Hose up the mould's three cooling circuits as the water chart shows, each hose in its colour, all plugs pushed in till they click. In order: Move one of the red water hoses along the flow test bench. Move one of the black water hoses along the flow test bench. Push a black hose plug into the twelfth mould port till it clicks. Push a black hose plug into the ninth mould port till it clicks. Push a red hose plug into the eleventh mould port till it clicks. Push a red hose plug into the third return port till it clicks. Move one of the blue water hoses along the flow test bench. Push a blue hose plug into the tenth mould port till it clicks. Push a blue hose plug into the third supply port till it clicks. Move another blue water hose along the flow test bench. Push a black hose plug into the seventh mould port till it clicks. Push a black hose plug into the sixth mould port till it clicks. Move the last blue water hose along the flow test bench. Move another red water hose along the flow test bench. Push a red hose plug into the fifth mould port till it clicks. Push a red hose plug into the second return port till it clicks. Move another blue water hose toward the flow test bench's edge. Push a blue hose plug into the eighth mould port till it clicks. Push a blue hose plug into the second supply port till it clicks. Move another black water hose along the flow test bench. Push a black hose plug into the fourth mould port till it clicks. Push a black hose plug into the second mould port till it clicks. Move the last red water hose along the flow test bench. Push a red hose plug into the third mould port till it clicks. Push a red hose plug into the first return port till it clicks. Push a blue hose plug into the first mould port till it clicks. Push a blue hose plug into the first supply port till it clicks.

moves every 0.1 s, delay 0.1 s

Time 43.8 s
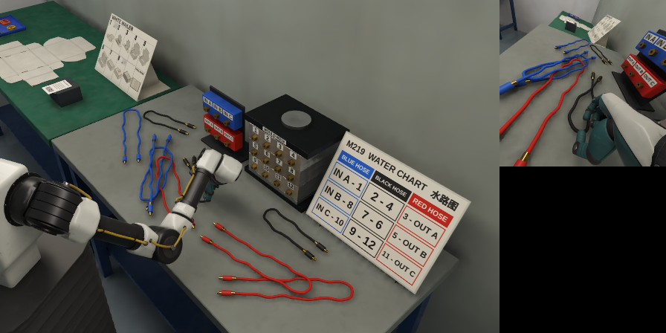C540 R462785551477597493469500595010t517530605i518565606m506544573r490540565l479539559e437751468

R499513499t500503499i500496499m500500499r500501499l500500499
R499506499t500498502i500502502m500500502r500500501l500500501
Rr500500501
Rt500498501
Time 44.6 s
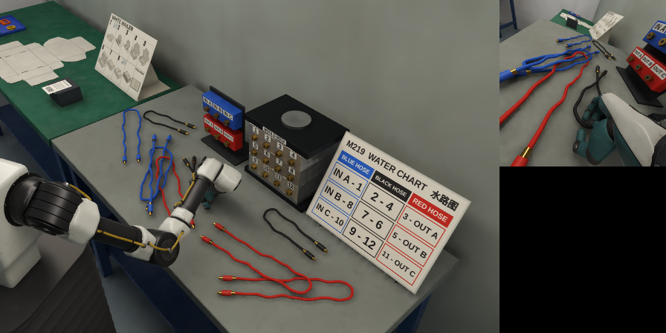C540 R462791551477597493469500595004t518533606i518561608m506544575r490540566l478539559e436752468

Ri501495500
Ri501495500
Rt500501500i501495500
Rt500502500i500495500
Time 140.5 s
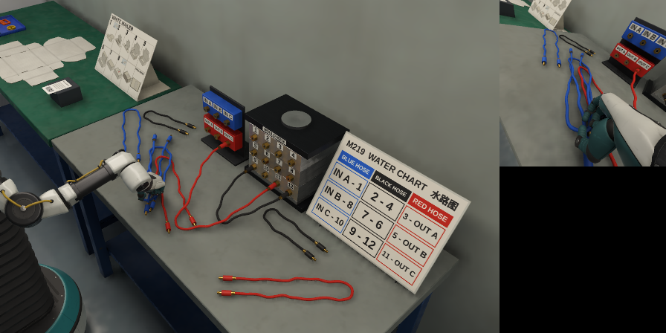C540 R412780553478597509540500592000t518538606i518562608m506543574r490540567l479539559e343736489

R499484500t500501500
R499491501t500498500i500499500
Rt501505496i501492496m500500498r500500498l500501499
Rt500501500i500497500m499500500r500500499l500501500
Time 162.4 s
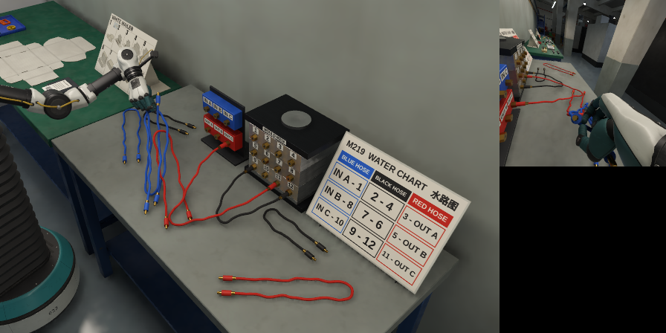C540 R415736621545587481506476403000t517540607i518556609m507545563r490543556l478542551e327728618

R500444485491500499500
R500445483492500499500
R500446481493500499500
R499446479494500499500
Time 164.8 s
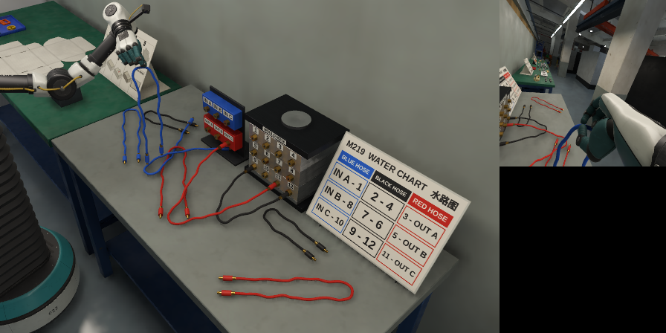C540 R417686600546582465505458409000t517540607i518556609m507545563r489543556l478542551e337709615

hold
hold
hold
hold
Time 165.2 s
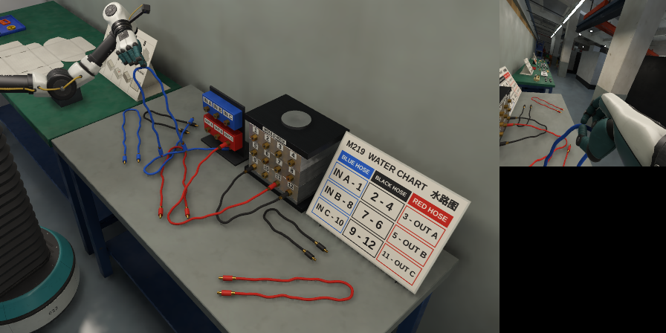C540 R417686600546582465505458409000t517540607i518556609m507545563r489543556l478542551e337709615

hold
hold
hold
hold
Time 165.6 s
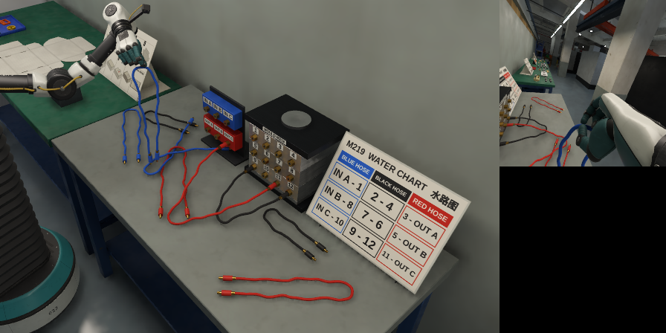C540 R417686600546582465505458409000t517540607i518556609m507545563r489543556l478542551e337709615

hold
hold
hold
hold
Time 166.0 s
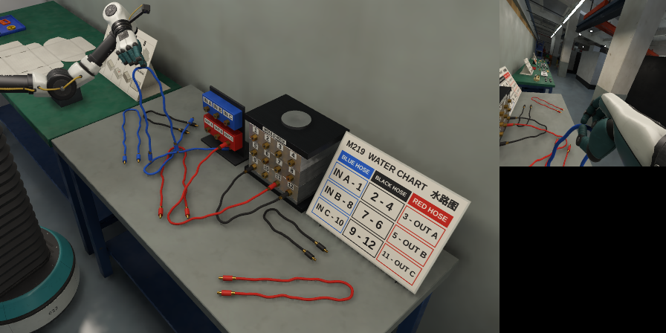C540 R417686600546582465505458409000t517540607i518556609m507545563r489543556l478542551e337709615

hold
hold
hold
hold
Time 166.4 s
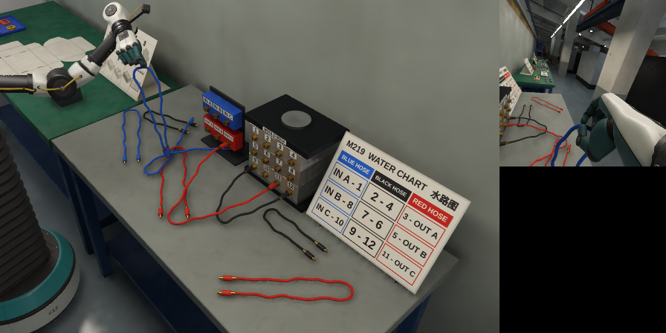C540 R417686600546582465505458409000t517540607i518556609m507545563r489543556l478542551e337709615

hold
hold
hold
hold
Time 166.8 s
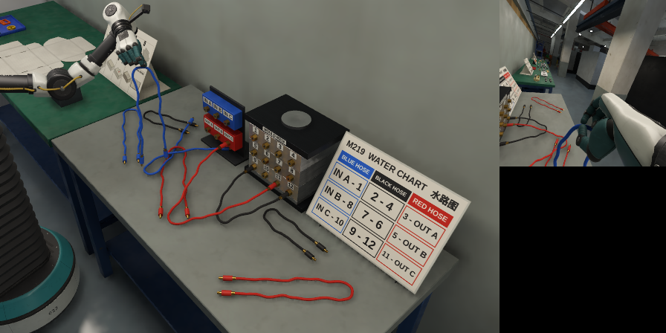C540 R417686600546582465505458409000t517540607i518556609m507545563r489543556l478542551e337709615

hold
hold
hold
hold
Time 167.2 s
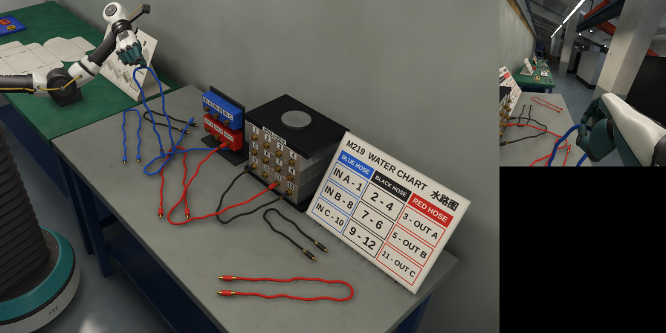C540 R417686600546582465505458409000t517540607i518556609m507545563r489543556l478542551e337709615

hold
hold
hold
hold
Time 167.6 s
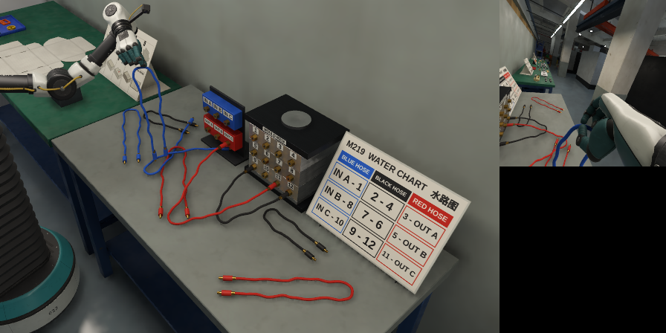C540 R417686600546582465505458409000t517540607i518556609m507545563r489543556l478542551e337709615

hold
hold
hold
hold
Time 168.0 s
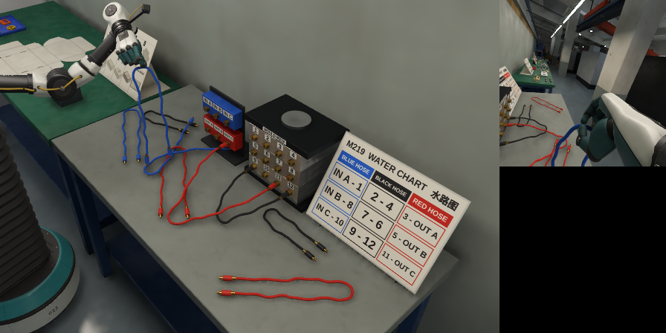C540 R417686600546582465505458409000t517540607i518556609m507545563r489543556l478542551e337709615

hold
hold
hold
hold
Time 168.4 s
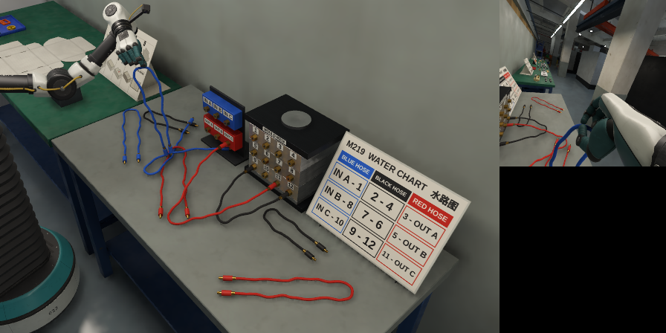C540 R417686600546582465505458409000t517540607i518556609m507545563r489543556l478542551e337709615

hold
hold
hold
hold
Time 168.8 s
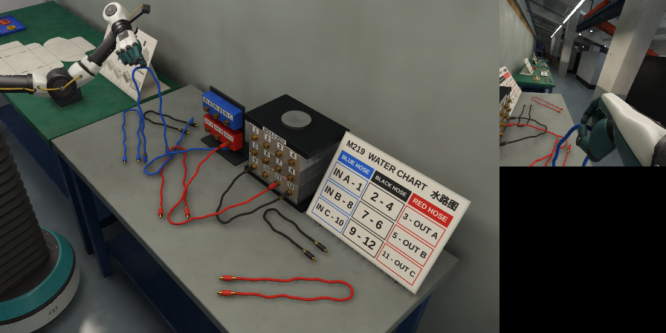C540 R417686600546582465505458409000t517540607i518556609m507545563r489543556l478542551e337709615

hold
hold
hold
hold
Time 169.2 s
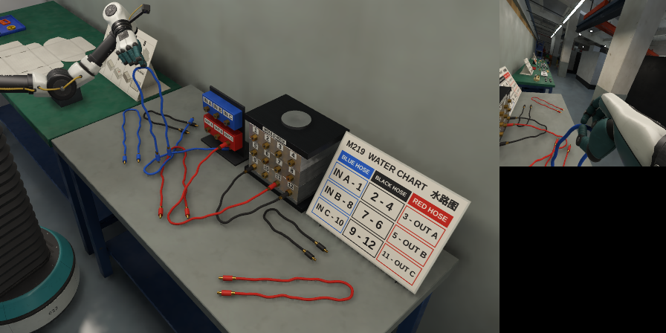C540 R417686600546582465505458409000t517540607i518556609m507545563r489543556l478542551e337709615

hold
hold
hold
hold
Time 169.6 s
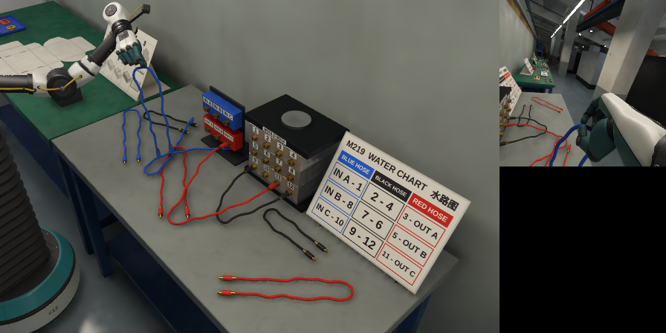C540 R417686600546582465505458409000t517540607i518556609m507545563r489543556l478542551e337709615

hold
hold
hold
hold
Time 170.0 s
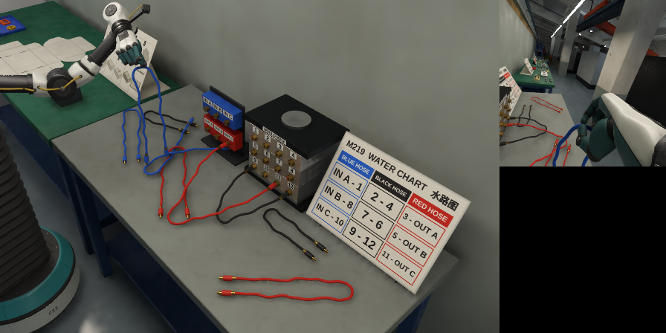C540 R417686600546582465505458409000t517540607i518556609m507545563r489543556l478542551e337709615

hold
hold
hold
hold
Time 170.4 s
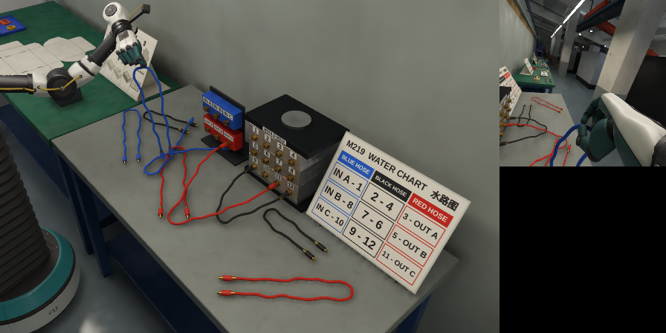C540 R417686600546582465505458409000t517540607i518556609m507545563r489543556l478542551e337709615

hold
hold
hold
hold
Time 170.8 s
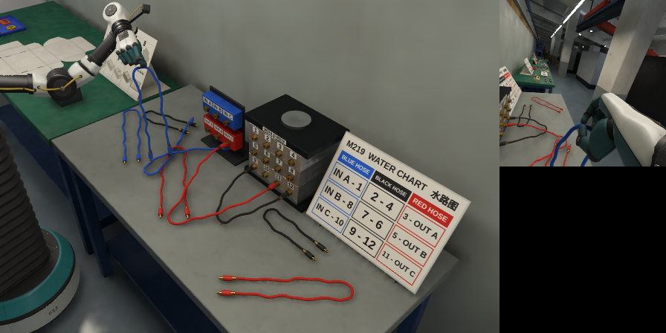C540 R417686600546582465505458409000t517540607i518556609m507545563r489543556l478542551e337709615

hold
hold
hold
hold
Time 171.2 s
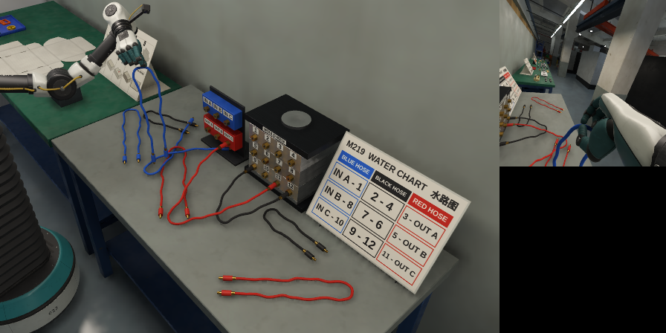C540 R417686600546582465505458409000t517540607i518556609m507545563r489543556l478542551e337709615

hold
hold
hold
hold
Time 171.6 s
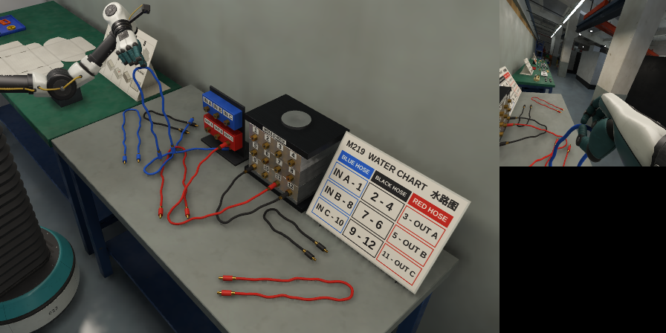C540 R417686600546582465505458409000t517540607i518556609m507545563r489543556l478542551e337709615

hold
hold
hold
hold
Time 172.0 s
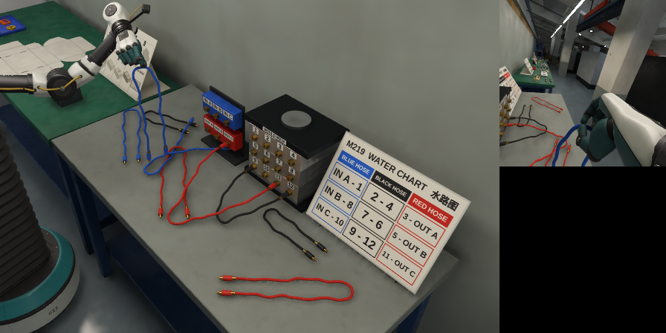C540 R417686600546582465505458409000t517540607i518556609m507545563r489543556l478542551e337709615

hold
hold
hold
hold
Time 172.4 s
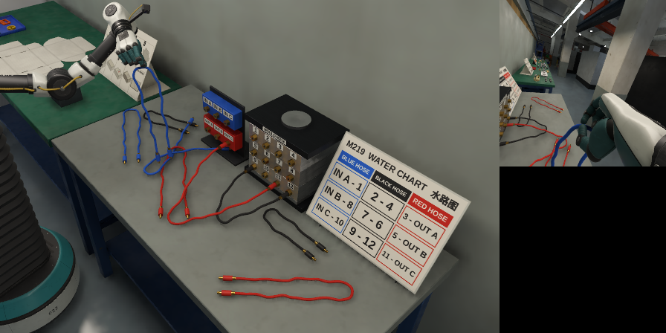C540 R417686600546582465505458409000t517540607i518556609m507545563r489543556l478542551e337709615

hold
hold
hold
hold
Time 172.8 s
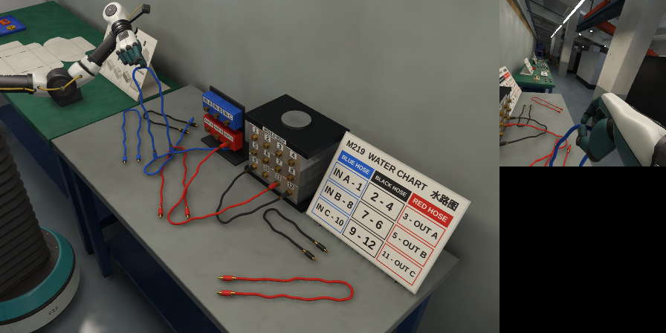C540 R417686600546582465505458409000t517540607i518556609m507545563r489543556l478542551e337709615

hold
hold
hold
hold
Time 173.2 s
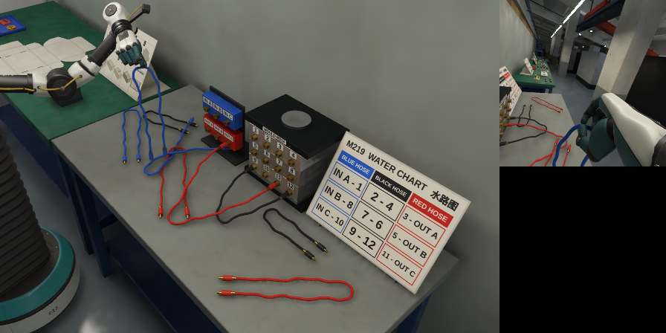C540 R417686600546582465505458409000t517540607i518556609m507545563r489543556l478542551e337709615

hold
hold
hold
hold
